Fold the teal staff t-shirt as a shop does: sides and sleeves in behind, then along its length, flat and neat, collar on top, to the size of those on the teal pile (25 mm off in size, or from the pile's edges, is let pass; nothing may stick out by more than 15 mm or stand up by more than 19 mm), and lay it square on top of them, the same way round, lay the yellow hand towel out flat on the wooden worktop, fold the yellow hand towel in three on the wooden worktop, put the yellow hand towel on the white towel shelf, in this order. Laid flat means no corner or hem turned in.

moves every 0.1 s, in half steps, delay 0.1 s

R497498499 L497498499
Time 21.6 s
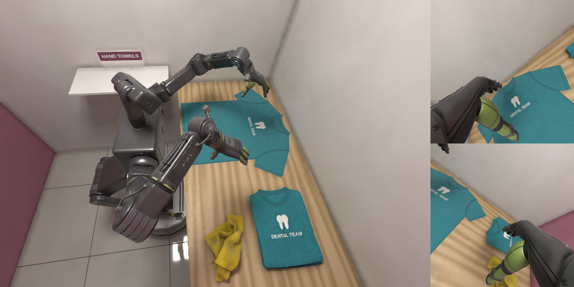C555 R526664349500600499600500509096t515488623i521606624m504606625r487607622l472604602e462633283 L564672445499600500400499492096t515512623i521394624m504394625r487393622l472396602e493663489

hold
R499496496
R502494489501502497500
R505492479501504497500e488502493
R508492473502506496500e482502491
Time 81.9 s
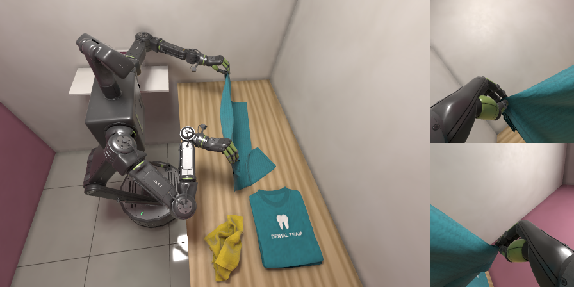C555 R536688361565562455567426496000t511549622i524555627m504554626r488547622l473549609e484694309 L532690510570571492430571512000t520451620i524438627m504448623r487448621l472447609e409666539

R482528502500498507500e483542511 L483526504500500507500
R478536503498500508500e480550514 L479536505500500507500
R475544505500500510500e474554515 L475542505500500510500
R472552505501500512500e470554516 L472550505501500512500
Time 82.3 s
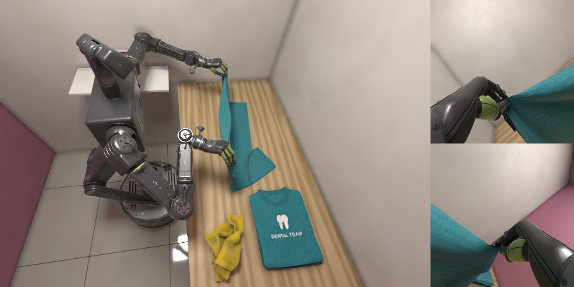C555 R531696362561566455572431497000t511549622i524555627m504554626r488547622l473549609e480705312 L528698511566575492426566512000t520451620i524438627m504448623r487448621l472447609e407667539

R469556504499500513500e467552515 L470554506501500512500
R467558505499500513500e466550514 L467558505500500514500
R466556504500500514500e465544512 L467556505499500516500
R468558503501500516500e465538509 L468558503499500516500
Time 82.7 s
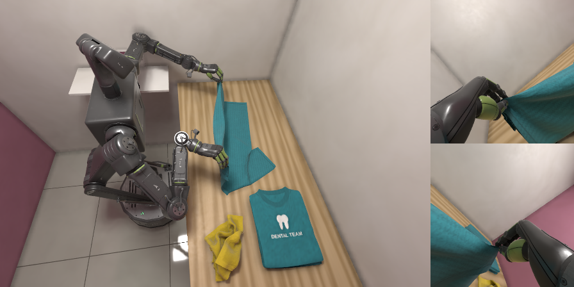C555 R525708363555570455578437497000t511549622i524555627m504554626r488547622l473549609e472716314 L522709513559580492420559512000t520451620i524438627m504448623r487448621l472447609e403667539

R467558501501502516500e458540509 L468558503501500516500
R467556501499502516500e450548515 L467556501501502516500
R466556499499500516500e441548513 L465554502500500517500
R466556499500500517500e436546512 L465556502500500517500
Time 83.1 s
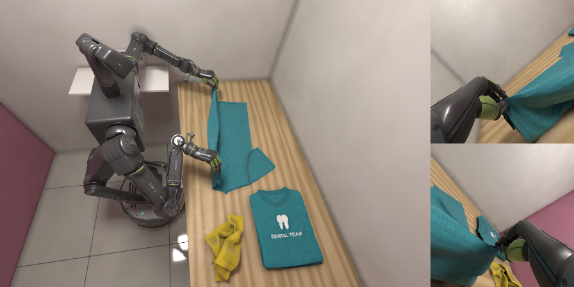C555 R518721364546577455585447497000t511549622i524555627m504554627r488547622l473549609e461726317 L515723514549587492414549512000t520451620i524438627m504449623r487448621l472447609e401667539

R464554498500500517500e434542516 L466556499500500517500
R466556499500500517500e429540517 L466556499501500519500
R464556498501500519500e430536519 L466554499499500520500
R466550496500500517500e436528517 L469550497500500517500
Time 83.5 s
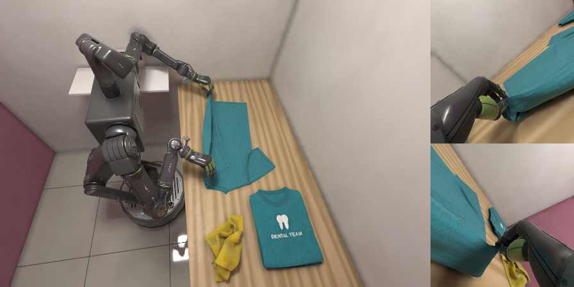C555 R510734364535582455591459497000t511549622i524555627m504554627r488547622l473549609e446734320 L507736514536593492408537511000t520451620i524438627m504448623r487448621l472447609e401667539

R469546497500500517500e442522515 L471546496500500517500
R476538497500500514500e450516515 L474538498500500514500
R481530496501500512500e455514516 L480530499501500512500
R486522497500500507500e464512515 L483524497500500510500
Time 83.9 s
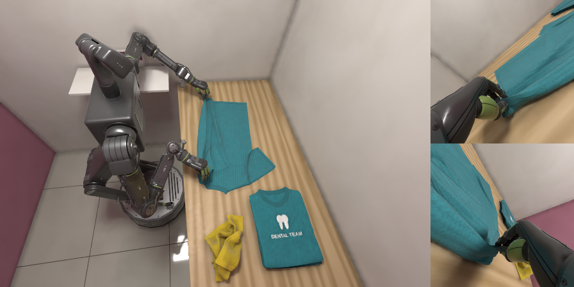C555 R503744364524586455596472497000t511549622i524555627m504554627r488547622l473549609e435738324 L500746514524597491404525511000t520450620i524438627m504448623r487448621l472447609e402667539

R489516498499500506500e473508511 L491514497500500507500
L496506498
L499500498
R499500498
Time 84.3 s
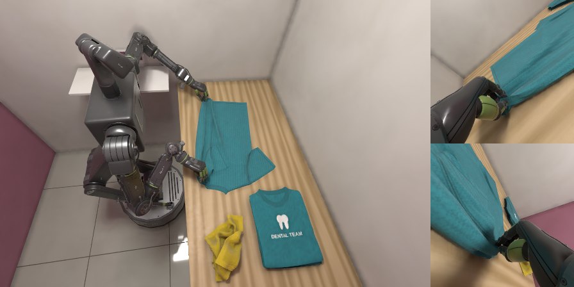C555 R502747364522586454596474497000t511549622i524555627m504554627r488547622l473549609e431739325 L498748514521597491403522511000t520450620i524438627m504448623r487448621l472447609e403667539

hold
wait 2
R502500499
L502500499
R502500499
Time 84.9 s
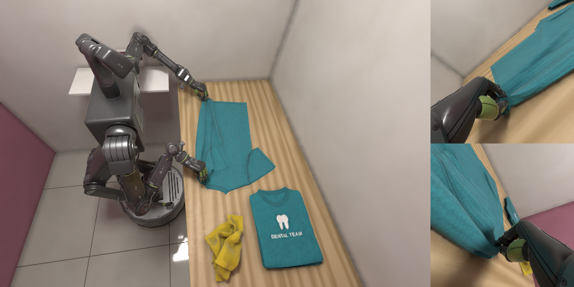C555 R502747364522586454596474497000t511549622i524555627m504554627r488547622l473549609e431739325 L498749514521597491403522511000t520450620i524438627m504448623r487448621l472447609e403667539

hold
L501498497
hold
R498500497 L499496498
R493496497e486504507 L494494499499500503500
R489494498e476506511 L492492498501500504500
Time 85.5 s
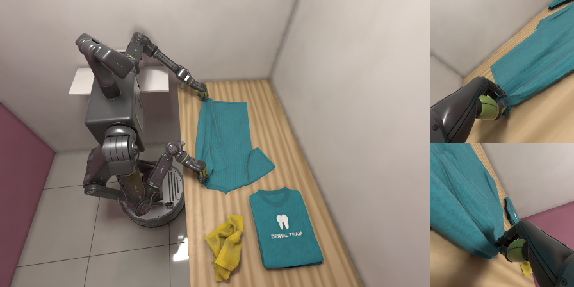C555 R502747364522586454596474497000t511549622i524555627m504554627r488547622l473549609e430739326 L498748514521597491403522511000t520450620i524438627m504448623r487448621l472447609e402667539

R484490499502500499500e473506511 L486492497500500507500
R480490499501500497500e469506511 L482492498501500509500
R474490498e458506517 L482490498501500512500
R472492498501500497500e457502512 L479490497501500512500
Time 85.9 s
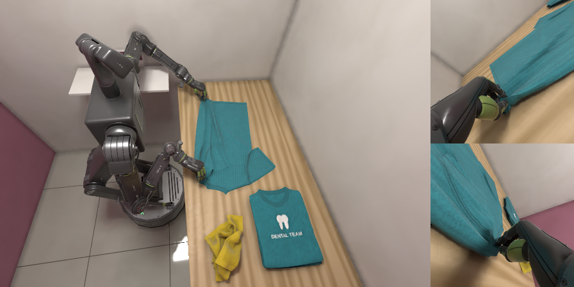C555 R498745364523586454596473497000t511549622i524555627m504554627r488547622l473549609e423741329 L495747515516598491402516511000t520450620i524438627m504448623r487448621l472447609e400666539

R473494499501500497500 L479492497501500512500
R473496499501500497500 L479494497501500512500
R473498496501500497500 L479496497500502510500
R473500496 L480498499500502510500
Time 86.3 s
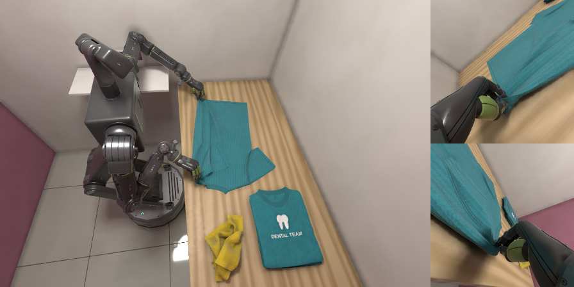C555 R492744364525586455596471497000t511549622i524555627m504554627r488547622l473549609e416740328 L490746514507599492401508511000t520450620i524438627m504448623r487448621l472447609e396667539

R473502499499500498500 L480500499500500507500
R473506499499500498500 L480504499500500507500
R473510496501500497500 L480506499500500507500
R476510497 L482506498500500507500
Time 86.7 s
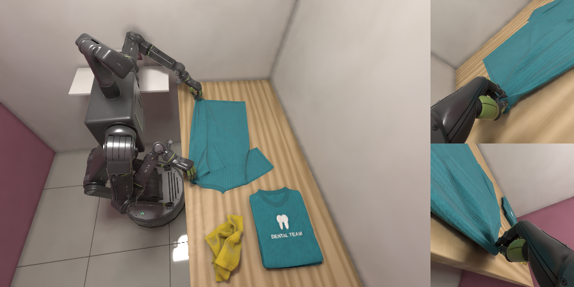C555 R485745364527585454595469497000t511549622i524555627m504554627r488547622l473549609e411738325 L485747515501600491401502512000t520450620i524438627m504448623r487448621l472447609e394667539

R479510497 L484506499
R483510500499500498500 L487506499501500504500
R489508498 L490506500
R493506497 L494504499
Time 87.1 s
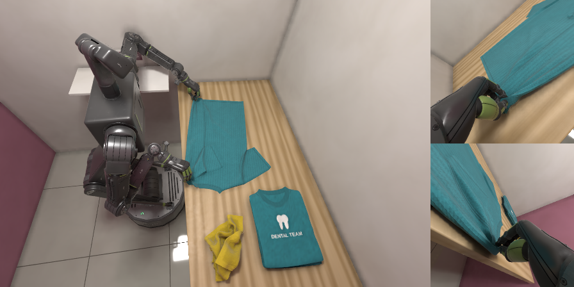C555 R481747364528584454595467497000t511549622i524555627m504554627r488547622l473549609e407737323 L482748515498600491401499512000t520450620i524438627m504448623r487448621l472447609e392667539

L499502498501500502500
hold
hold
hold
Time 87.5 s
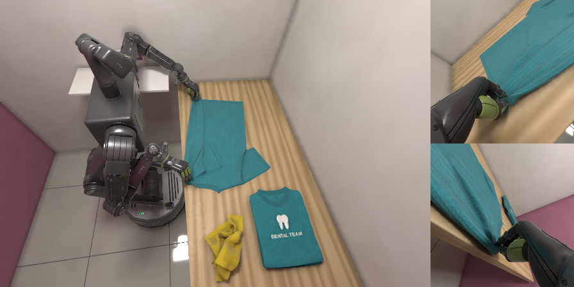C555 R481748364528584454595468497000t511549622i524555627m504554627r488547622l473549609e406736323 L481749515497600492401498512000t520450620i524438627m504448623r487448621l472447609e393667539

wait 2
Rt505511495i496487494m500494496r500502500l499502500 Lt501474484i496526489m500504498r500499500l500498500
Rt504497500i498499498m500503499r499511501l499507501 Lt498493496i497513495m500496501r500492501l499493501
Rt504481502i498512500m500513500r500516500l499519501 Lt496516503i498499498m500486502r500486500l499487500
Rt505475503i499516500m500511500r500517500l500519500 Lt497525504i500493499m500484503r501488500l500484500
